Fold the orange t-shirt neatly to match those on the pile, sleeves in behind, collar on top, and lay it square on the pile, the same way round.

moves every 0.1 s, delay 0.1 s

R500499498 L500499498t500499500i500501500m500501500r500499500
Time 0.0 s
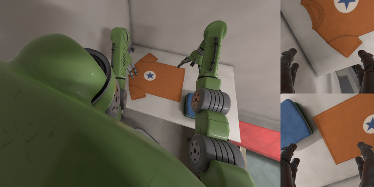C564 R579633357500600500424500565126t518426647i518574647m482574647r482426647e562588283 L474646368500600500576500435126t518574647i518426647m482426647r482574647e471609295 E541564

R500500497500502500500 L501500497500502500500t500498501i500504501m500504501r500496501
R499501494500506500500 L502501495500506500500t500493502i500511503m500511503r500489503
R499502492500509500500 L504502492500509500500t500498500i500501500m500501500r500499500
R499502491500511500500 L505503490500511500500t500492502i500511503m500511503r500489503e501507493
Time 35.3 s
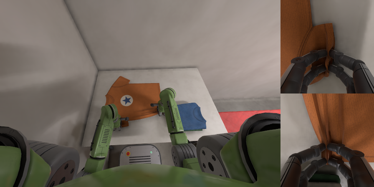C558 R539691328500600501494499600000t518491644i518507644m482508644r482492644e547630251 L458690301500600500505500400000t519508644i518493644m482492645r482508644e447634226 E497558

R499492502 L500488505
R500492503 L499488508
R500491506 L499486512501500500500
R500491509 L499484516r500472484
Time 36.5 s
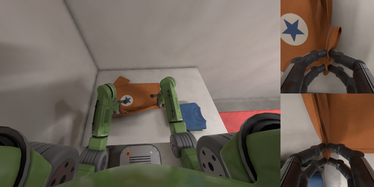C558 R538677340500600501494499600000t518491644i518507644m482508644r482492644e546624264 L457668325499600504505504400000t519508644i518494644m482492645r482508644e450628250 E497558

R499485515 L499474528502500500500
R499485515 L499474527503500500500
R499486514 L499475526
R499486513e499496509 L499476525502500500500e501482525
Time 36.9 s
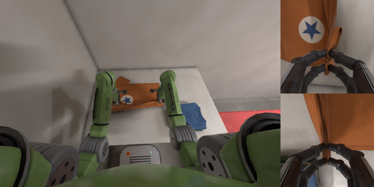C558 R538672346500600500494500600000t518491645i518507644m482508644r482492644e545621271 L456657336500600507506507400000t519508644i518494644m482492645r482508644e451622262 E497558

R499486513e499496515 L499477524502500500500
R499487512 L499478522502500500500
R500489511 L499480520502500500500
R500491509 L499483517502500500500
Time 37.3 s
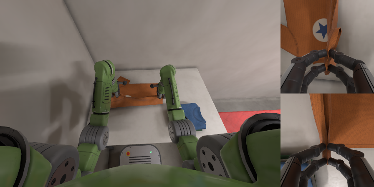C558 R537667352500600500494500600000t518491645i518507644m482508644r482492644e545620277 L456649347499600509505509401000t519508644i518494644m482492645r482508644e451616271 E497558

R500491507 L499486514502500500500
R499494504 L500491508
L500496502
hold
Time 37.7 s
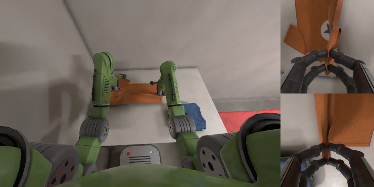C558 R537665355500600500494500600000t518491645i518507644m482508644r482492644e545618279 L456644352499599510505510401000t519508644i518494644m482492645r482508644e451613275 E497558

hold
hold
hold
hold
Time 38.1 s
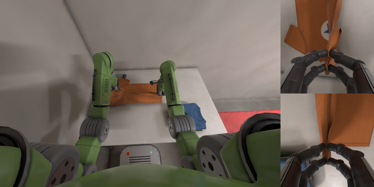C558 R537665355500600501494499600000t518491645i518507644m482508644r482492644e545618279 L456645352499599511505511401000t519508644i518494644m482492645r482508644e451614275 E497558

hold
hold
hold
hold
hold
hold
hold
hold
Lt500481490
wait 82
R501494498502500500500 L500494498502500500500
R501489498504500500500 L500489498504500500500
R500485498506500500500 L500485497505500500500
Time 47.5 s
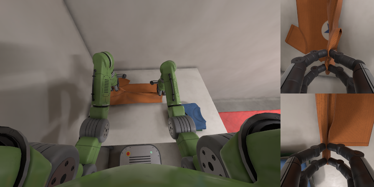C558 R537663354500600503494497600000t518491644i518507644m482508644r482492644e545618277 L456642352499599513505513401000t519508645i518494644m482492645r482508644e451614274 E497558

R500484497506500500500 L500484497506500501500
R500482498507500501500 L500481498507500501500
R500481498507500501500 L500481498507500500500
R500480498508500500500 L500480498507500500500
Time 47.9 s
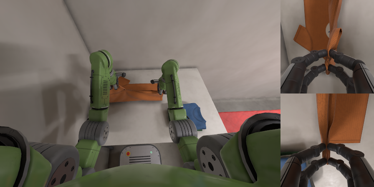C558 R537655354499599513494487599001t518491644i518507644m482508644r482492644e545618273 L456635352499597523505523403000t519508645i518494644m482492645r482508644e451614271 E497558

R500479498508500500500 L500479498508500500500
R500477498508500501500 L500477497508500501500r500472484
R500476498509500501500 L500476497509500501500
R500476497510500500500r500527484 L500476497509500500500
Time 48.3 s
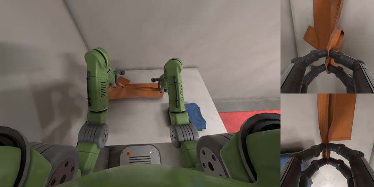C558 R537646354498597525494475597001t518491644i518507644m482508644r482492644e545618269 L456626351498594534505534406000t519508645i518494644m482492645r482507644e452614269 E497558

R500476497510500500500 L500476497509500500500
R500474497510500501500 L500475497510500501500
R500474498510500501500 L500474497510500501500
R500473498510500500500e500504494 L500473497510500501500
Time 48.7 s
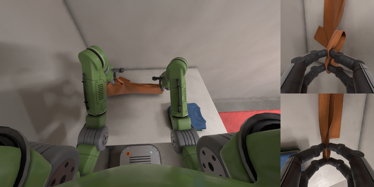C558 R537637354497593538495462592001t518491644i518508644m482508644r482492644e546618265 L456617351497589546505546411000t519508644i518493644m482492645r482507644e452614267 E497558

R500473498510500500500e500504499 L500473498510500500500e500494491
R500473497510500501500e500503494 L500472498511500500500m500529482e500494490
R500472497511500501500 L500472497511500500500
R500474497511500501500m500472483 L500473496511500501500
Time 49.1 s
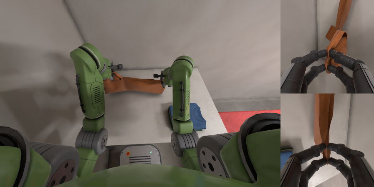C558 R537624354497585553495447585001t518491644i518508644m482509645r482492644e546619261 L456603351497580560504560420000t519508644i518493644m482491645r482507644e452612264 E497558

R500473498511500500500 L500472497511500501500
R500473498511500500500 L500473498511500501500
R500473498511500501500 L500474498511500500500
R501474497510500501500 L500474497510500500500
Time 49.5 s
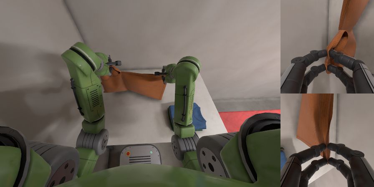C558 R537612354496576565496435575001t518491644i518508644m482509645r482493644e546620259 L456592351496570572504572431000t519508644i518493644m482491645r482507644e452613265 E497558

R500474497510500501500i500473484 L500473497510500501500
R500474498510500500500 L500474497510499501500
R500475498510500500500 L500475497510500500500
R500476498510500501500 L500476498510500500500
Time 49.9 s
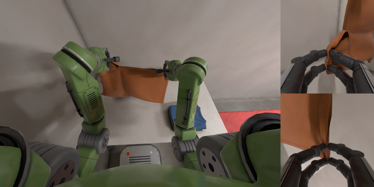C558 R537603353496567574496426567001t518491644i518508644m482509645r482493644e546620259 L456582350495560580503580440000t519508644i518493644m482491645r482507644e453613266 E497558

R500477498510500501500 L500477498510500501500m500530482e501499501
R500478498510500500500 L500477498509500501500
R500478498509500500500 L500478497508500500500
R500479498508500501500 L500479497508500500500
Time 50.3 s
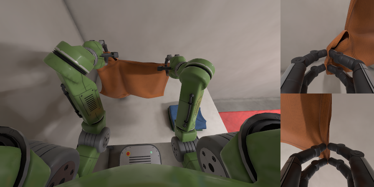C558 R537591353495555583497416555001t518492644i518508644m482509645r482493644e546621259 L456571350495548588503588452000t519508644i518493644m482491646r482507644e454612267 E497558

R500481498508500501500 L500481498508500501500
R500483498507500500500e499503504 L500483498508500501500
R500484498507500500500e499503505 L500483498507500500500e501503502
R500485498506500500500 L500485498506500500500
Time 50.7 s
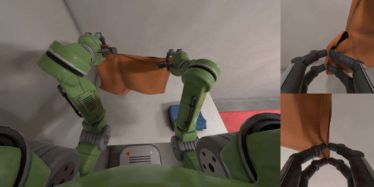C558 R537583353495546589497411546001t518492644i518508645m482509645r482493644e546621260 L456563350495538592502592462000t519508644i518493644m482491646r482507644e454612269 E497558

R500486498505500500500 L500487498505500500500
R500492498503500500500 L500492498
L500496498502500500500
hold
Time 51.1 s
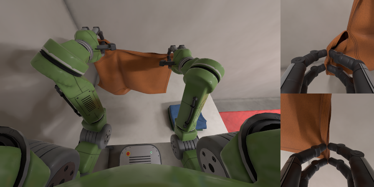C558 R537580353495542591497409542001t518492644i518508645m482509645r482493643e546621261 L456559350495534594502594466000t519508644i518493644m482491646r482507644e455611270 E497558

L500500499
hold
hold
hold
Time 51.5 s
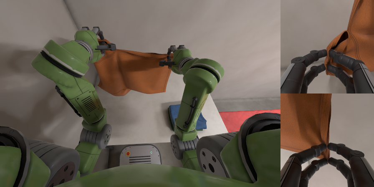C558 R537580353495542591497409542001t518492644i518508645m482509645r482493643e546621261 L456559350495534594502594466000t519508644i518493644m482491646r482507644e455612270 E497558

hold
hold
hold
hold
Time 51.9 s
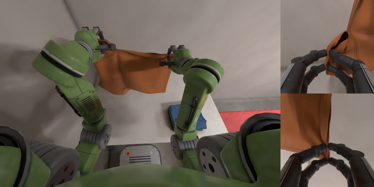C558 R537580353495542591497409542001t518492644i518508645m482509645r482493643e546621261 L456559350495534594502594466000t519508644i518493644m482491646r482507644e455612270 E497558

hold
B499500500
B493500500
B483500500
L500498495500500500500 B471500500
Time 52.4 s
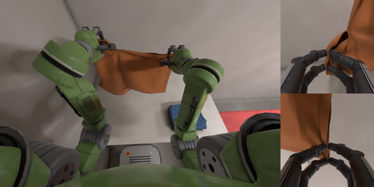C558 R537580353495542590497409542001t518492644i518508645m482509645r482493643e546621260 L456559349495534594502594466000t519508644i518493644m482491646r482507644e455612269 E497558

B460500500
B449500500
R500497494 B442500500
L500499498 B436500500
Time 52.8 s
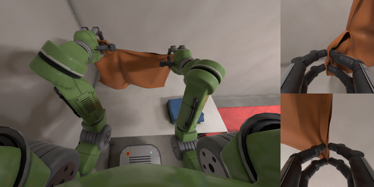C558 R537579352495542591497409542001t518492644i518508645m482509645r482493643e546621256 L456559348495534594502594466000t519508644i518493644m482491646r482507644e455611265 E497558

B433500500
B432500500
B433500500
B436500500
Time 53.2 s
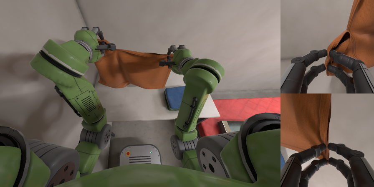C558 R537579353495542591497409542001t518492644i518508645m482509645r482493643e546621257 L456559349495534594502594466000t519508644i518493644m482491646r482507644e455611266 E497558

B441500500
B449500501
B458500501
B468500500
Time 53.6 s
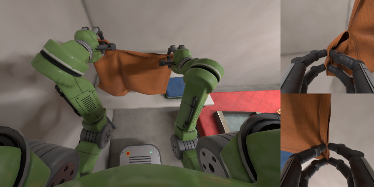C558 R537579353495542591497409542001t518492644i518508645m482509645r482493643e546621261 L456558350495534594502594466000t519508644i518493644m482491646r482507644e455612270 E497558

B480500500
B492500500
hold
hold
